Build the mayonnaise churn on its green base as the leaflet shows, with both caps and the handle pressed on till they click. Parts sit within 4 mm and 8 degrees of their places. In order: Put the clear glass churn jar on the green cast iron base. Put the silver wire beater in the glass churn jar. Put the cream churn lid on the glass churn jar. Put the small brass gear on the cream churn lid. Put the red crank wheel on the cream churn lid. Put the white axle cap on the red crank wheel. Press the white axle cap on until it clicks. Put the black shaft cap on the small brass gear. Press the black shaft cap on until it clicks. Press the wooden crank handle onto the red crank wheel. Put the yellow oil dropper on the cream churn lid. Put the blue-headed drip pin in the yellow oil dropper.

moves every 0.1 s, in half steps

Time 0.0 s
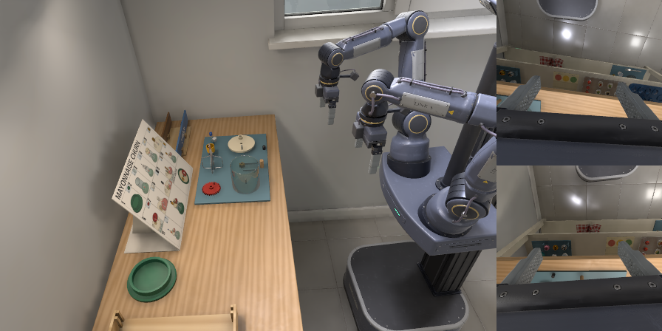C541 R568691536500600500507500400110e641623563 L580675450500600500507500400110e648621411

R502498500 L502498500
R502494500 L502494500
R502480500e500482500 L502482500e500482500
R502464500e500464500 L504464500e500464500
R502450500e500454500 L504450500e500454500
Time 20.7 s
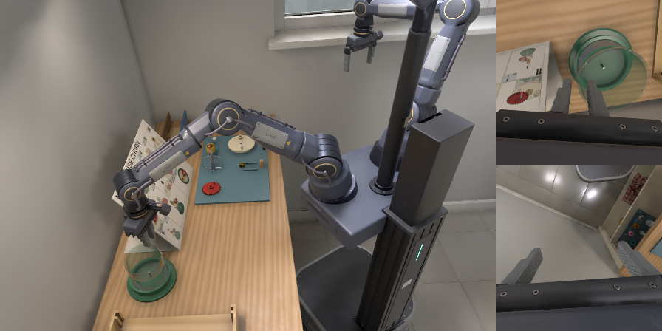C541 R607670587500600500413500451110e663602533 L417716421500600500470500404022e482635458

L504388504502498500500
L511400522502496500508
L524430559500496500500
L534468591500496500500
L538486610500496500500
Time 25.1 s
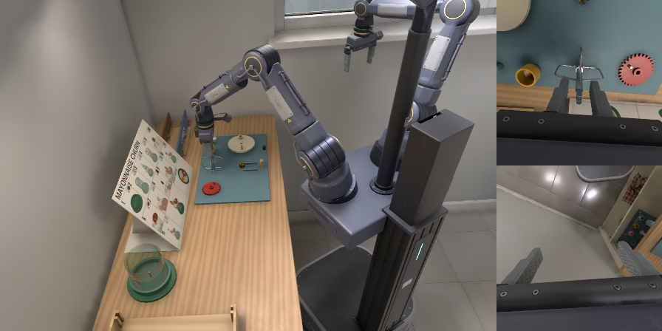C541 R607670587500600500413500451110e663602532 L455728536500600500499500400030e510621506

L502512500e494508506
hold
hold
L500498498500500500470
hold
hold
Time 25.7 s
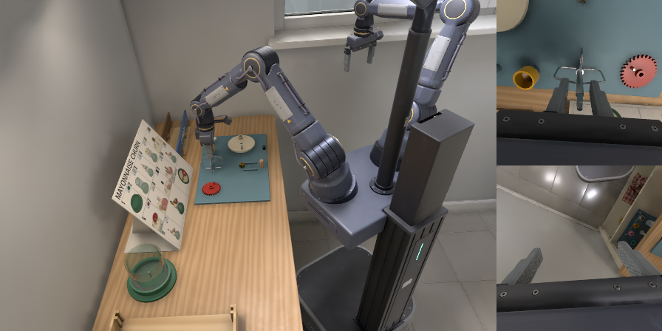C541 R607670587500600500413500451110e663602532 L455729536500600500498500400023e509622507

hold
hold
L502498498
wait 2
L502478498
L500454498
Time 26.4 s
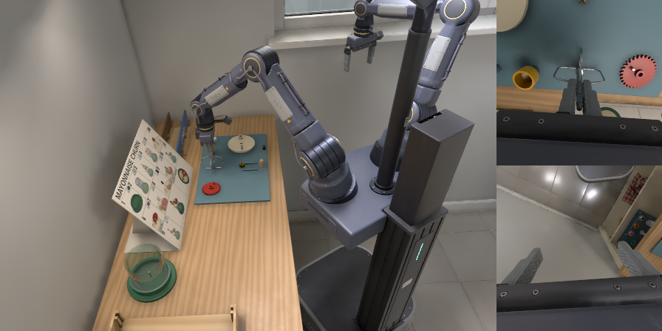C541 R607670587500600500413500451110e663602532 L455729536500600500498500400009e509622506

L498430492
L497418480
L486416453500498500500
L477422427
L472432409
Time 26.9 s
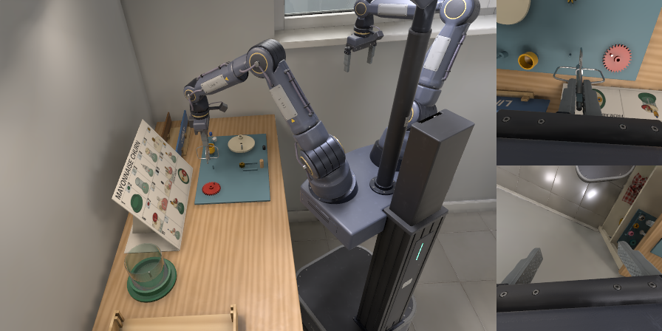C541 R608670587500600500413500451110e663602532 L453711530500600501499501400009e513613496

L472438405500498500500
L470440403
L470442403498498500500
L470444401
L470446401500498500500
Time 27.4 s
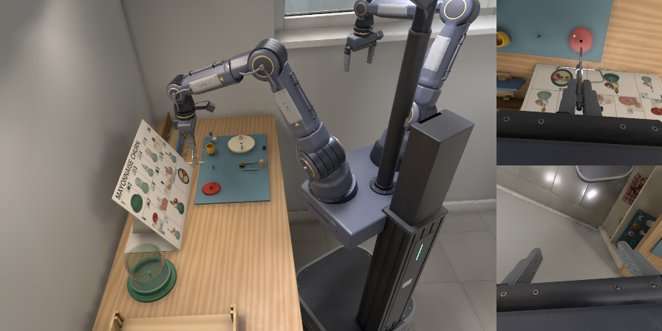C541 R607670587500600500413500451110e663602532 L445696506500600500500500400009e514608481

L468448399
L468450399500498500500
L468452397
L470456399
L468458395500498500500
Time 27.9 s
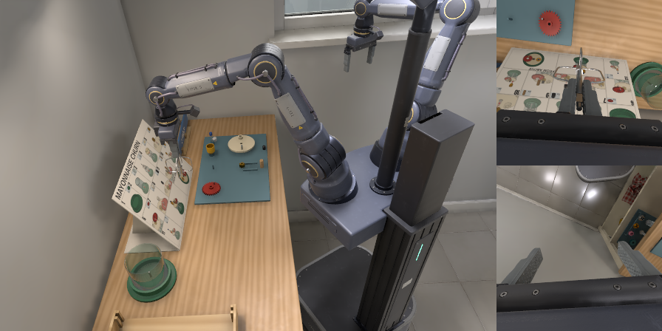C541 R607670587500600500413500451110e663602533 L435682477500600500502500400009e512607472

L468462397
L468466395498498502500
L466470391498498502500
L466476393
L466480393500498500500
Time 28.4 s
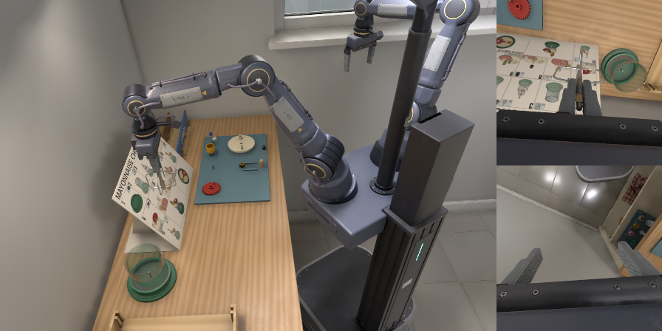C541 R607670587500600500413500451110e663602533 L427674450500600500503500400009e503613467

L466488391
L468498391
L469512389500498502500
L468528393
L472552403
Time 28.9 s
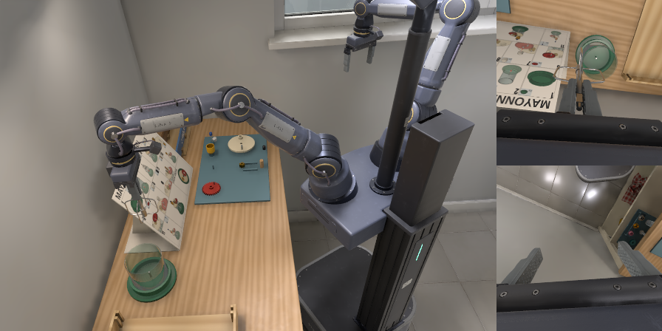C541 R607670587500600500413500451110e663602533 L418676422500600500505500400009e487628456

L477572419500498500500
L484588441
L490602460498498502500
L497604482498498502500e483524513
L500602494
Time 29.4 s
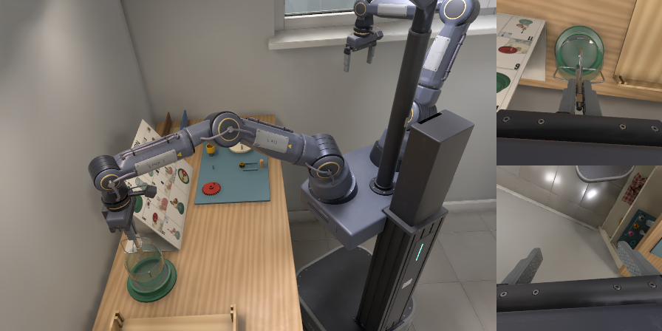C541 R607670587500600500413500451110e663602533 L413696409500600500506500400009e480640449

L502590498500498500500
L504576500
L504552500
L504536500
L502522500
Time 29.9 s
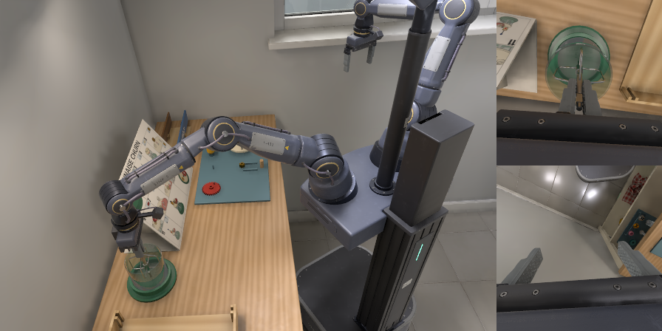C541 R607670587500600500413500451110e663602533 L413717408500600500507500400009e478644451

L502510498
L502504500
hold
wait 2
L504496498
hold
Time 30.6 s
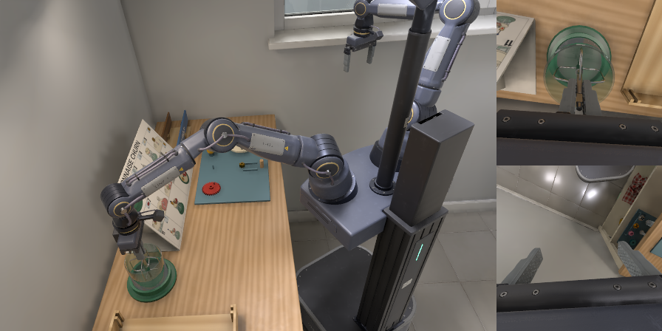C541 R607670587500600500413500451110e663602533 L413719409500600500507500400009e477645451

L504498498
L502504500
L502506500
L502508500
L504508498
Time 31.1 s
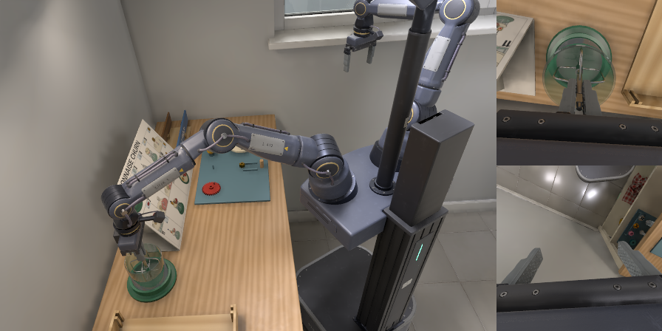C541 R607670587500600500413500451110e663602533 L413721409500600500507500400009e477646451

L504510498
L502508498
L502508500
L502508500
L504508500
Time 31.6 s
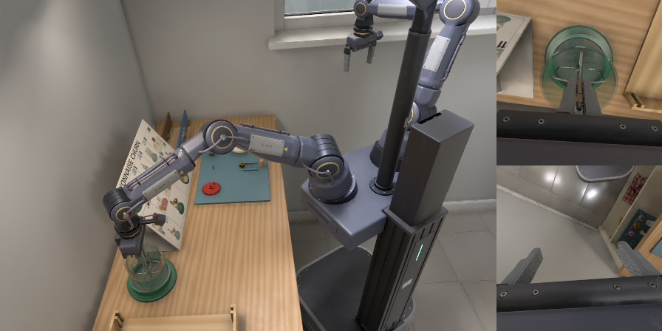C541 R607670587500600500413500451110e663602533 L413724409500600500507500400009e476647451

L504508498
L502508498
L502508500
L502508500
L502510500
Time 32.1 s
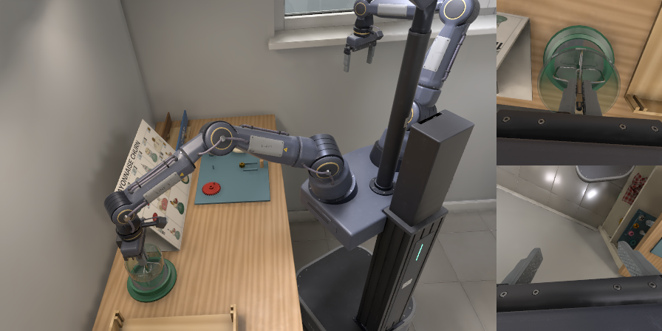C541 R607670587500600500413500451110e663602533 L413727409500600500507500400009e476648451

L502510500
L504506498
hold
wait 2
L502498500
hold
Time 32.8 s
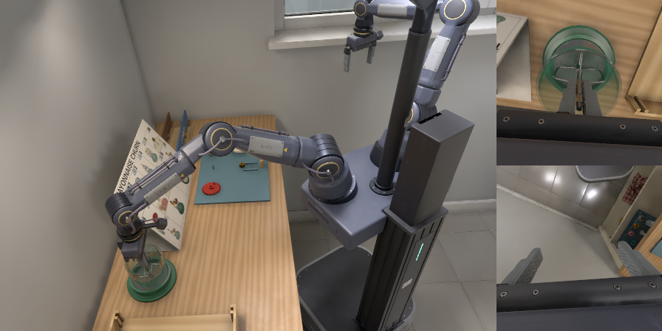C541 R607670587500600500413500451110e663602533 L413727409500600500507500400009e476648451

hold
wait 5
L502498500500500500513
hold
hold
hold
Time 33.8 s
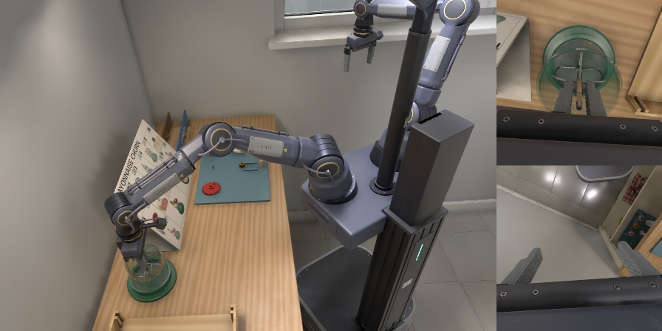C541 R607670587500600500413500451110e663602533 L413728409500600500507500400017e476649451

hold
hold
L504490498
L504468498
L504440498
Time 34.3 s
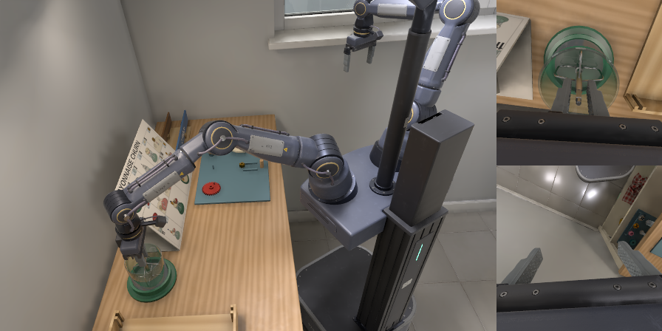C541 R607670587500600500413500451110e663602533 L413724409500600500507500400022e476647451

L502412500
L504392502500500500540
L509382512500500500540
L517386527500500500540
L524398549500500500540
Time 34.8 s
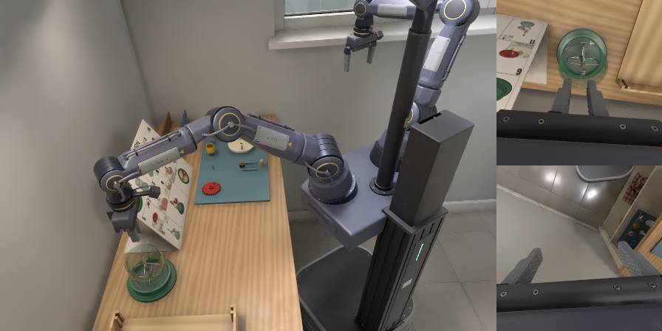C541 R607670587500600500413500451110e663602533 L415697412500600500507500400024e482637451

L531408569500500500540
L539426586500500500540
L544442594500500500540
L548458602500500500540e564432549
L550468604500500500540e568440541
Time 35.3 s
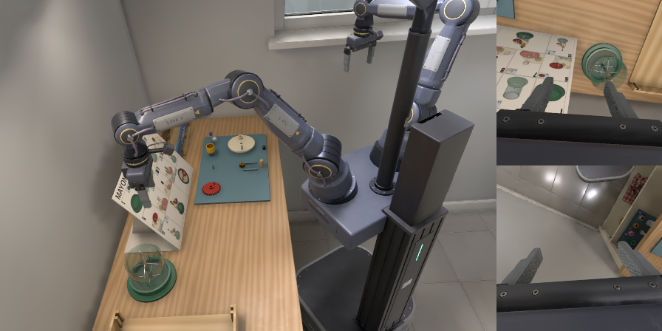C541 R607670587500600500413500451110e663602533 L423682433500600500507500400073e496618463

L550480606502500500537e569446527
L550488606
L550494608
L550498610500500498500
L550504610
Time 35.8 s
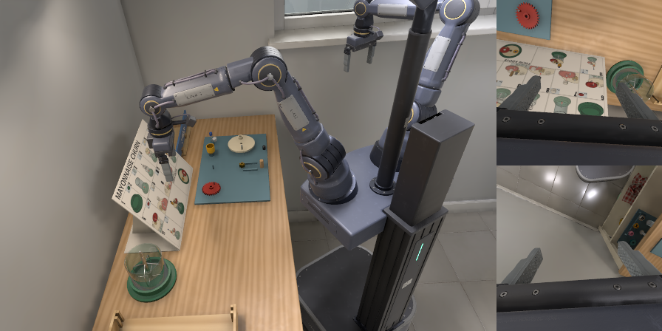C541 R607670587500600500413500451110e663602533 L437680463500600500507500400110e513607466

L550508606
L550512606
L550516608
L548520606
L550522606
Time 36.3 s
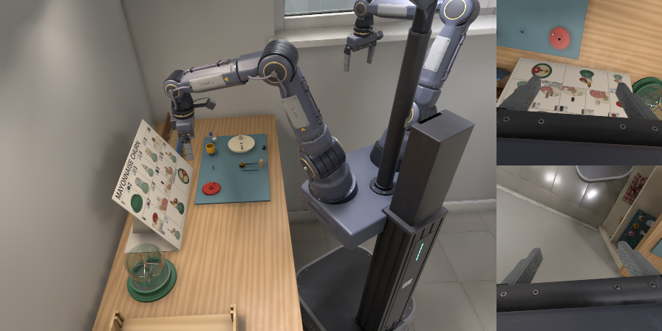C541 R607670587500600500413500451110e663602533 L448684488500600500507500400110e520603466

L548524604
L548526602
L546530602
L548534604
L546534600500498500500
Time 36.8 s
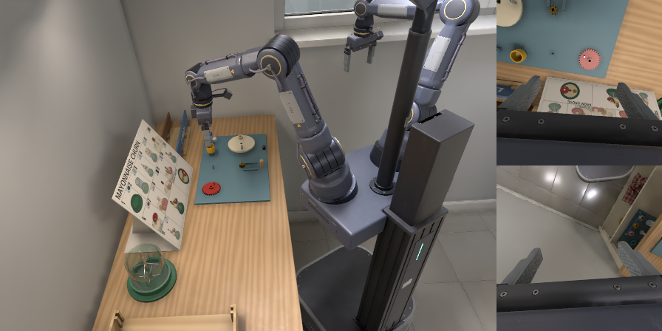C541 R607670587500600500413500451110e663602532 L459691515500600500507500400110e521604475

L546538602
L544540600
L544544598
L546546598
L544550596
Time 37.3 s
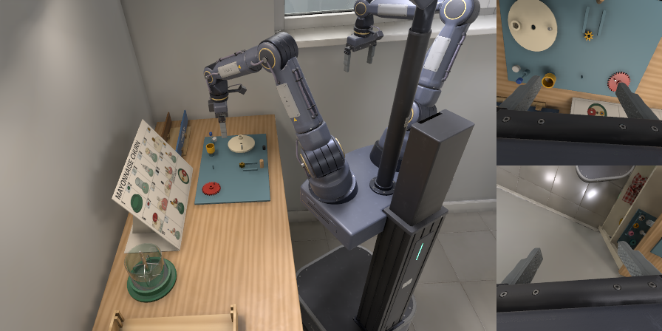C541 R607670587500600500413500451110e663602532 L471702541500600499508499400110e521608493

L542554592e511532579
L540558590
L538564588
L537568584502500500500
L531572569
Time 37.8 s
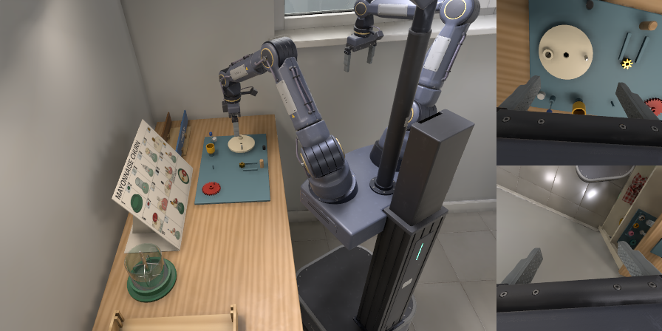C541 R608670587500600500413500451110e663602532 L482720567500600499508499400110e523619513

L524568551
L515560531
L509550516
L504528504
hold
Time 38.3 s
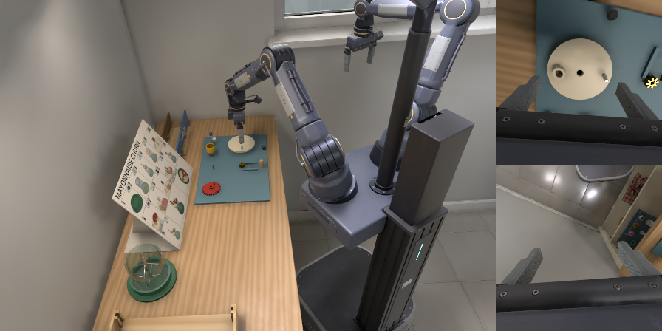C541 R608670587500600500413500451110e663602532 L484733573500600500508500400110e523627522

hold
hold
L498516496
L498534496
L498546496
L500544496
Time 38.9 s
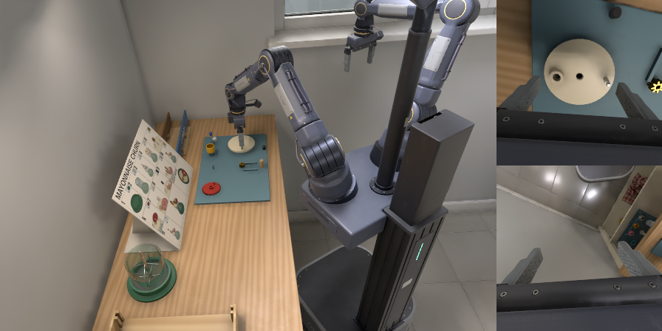C541 R608670587500600500413500451110e663602532 L484738573500600500508500400110e521630524

L500536496
L502524498
L500512498
hold
L500498498
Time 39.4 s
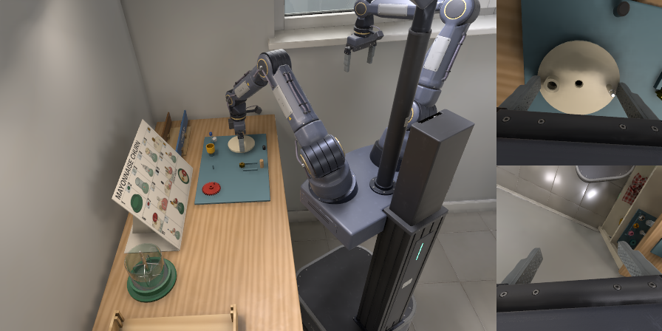C541 R608670587500600500413500451110e663602532 L484744572500600500508500400110e520633526

L500498498500500500475
hold
hold
hold
hold
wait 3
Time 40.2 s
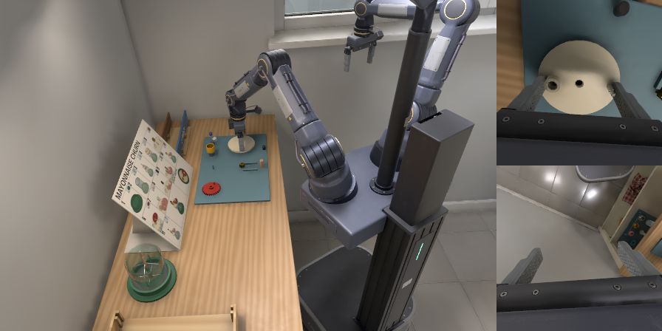C541 R608670587500600500413500451110e663602532 L484744572500600500508500400096e520633526

L502476498
L500454496
L493432482
L484420461
L474416439
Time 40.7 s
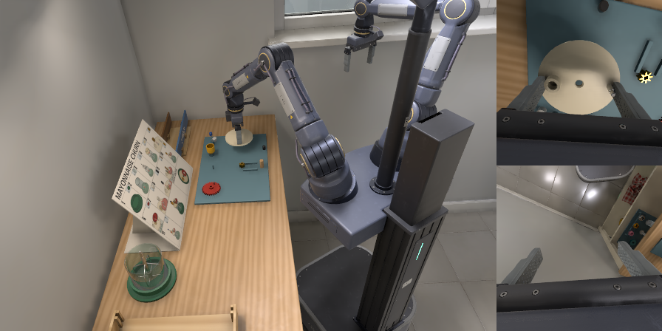C541 R608670587500600500413500451110e663602532 L482732569500600500508500400096e521626520

L469424425
L464430412
L460434406
L460442404
L460446402
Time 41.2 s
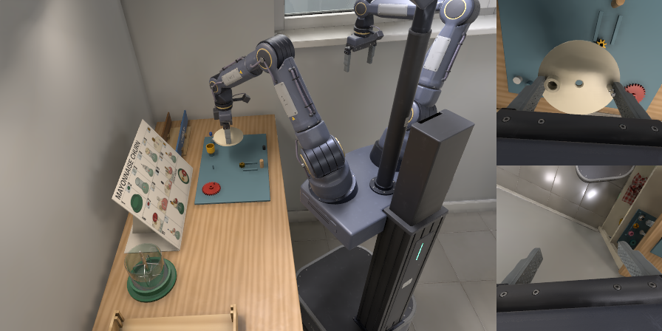C541 R608670587500600500413500451110e663602532 L472714545500600500508500400096e520613501

L458448398
L458452398
L458456398
L458458400
L456460396
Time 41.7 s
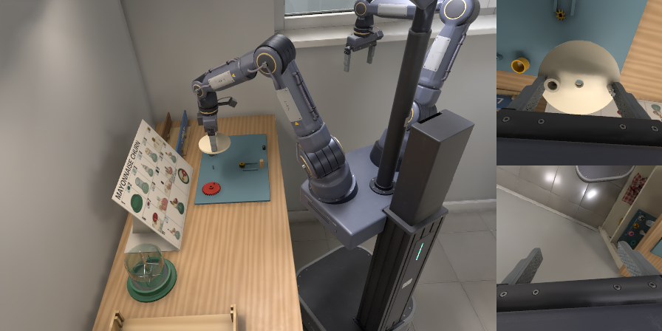C541 R607670587500600500413500451110e663602532 L461702519500600500508500400096e519606483

L456464396
L456464394
L456466394
L456468396
L454470392
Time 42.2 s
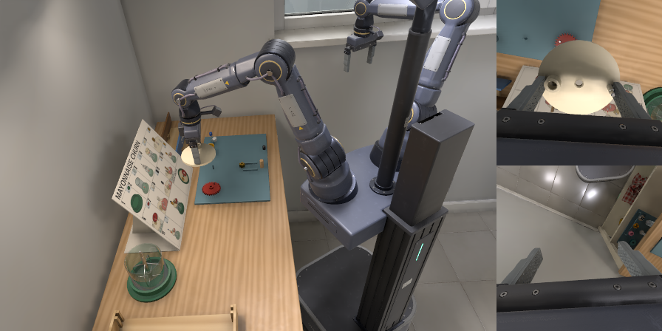C541 R607670587500600500413500451110e663602532 L449694492500600500508500400096e518604470

L456474394
L456476394500502502500
L456478392
L456480392
L454482392
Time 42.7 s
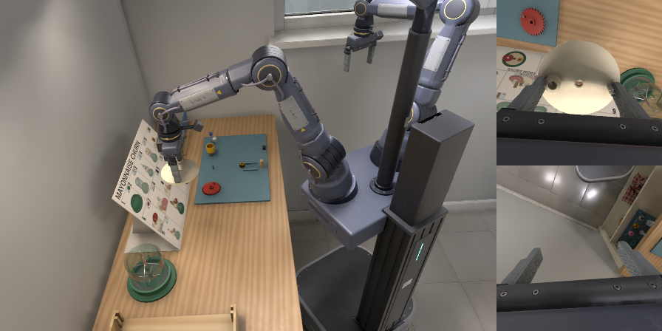C541 R607670587500600500413500451110e663602533 L439689467500600500507500400096e514606466

L454484392
L454488390
L455492388
L454498390
L456504392
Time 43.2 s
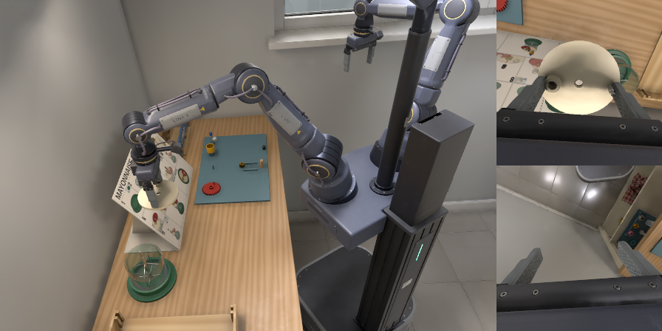C541 R607670587500600500413500451110e663602533 L425687437500600500507500400096e500615465

L456512390
L458520394
L460534400
L466546411
L477554437
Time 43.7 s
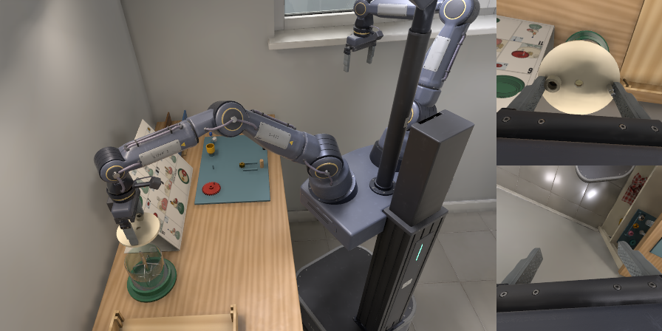C541 R607670587500600500413500451110e663602533 L415695414500600500507500400096e484633452

L486556459
L493548480
L498536490
L502520498
L502510500
